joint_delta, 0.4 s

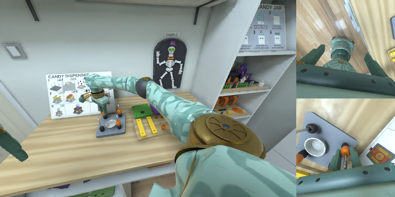R joints 98 38 -89 55 123 -106 -36, 636 -357 71, 1 0 -100, 100 -6 1, 24. L joints 140 15 -100 98 161 -105 111, 412 18 285, 0 0 -100, 0 -100 0, 110. Torso joints 261. Base. Head -60 32. Camera 144 -77 478, 43 -73 -53, -86 -51 0

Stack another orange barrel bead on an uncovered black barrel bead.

R500500500501500500500515 B500500500
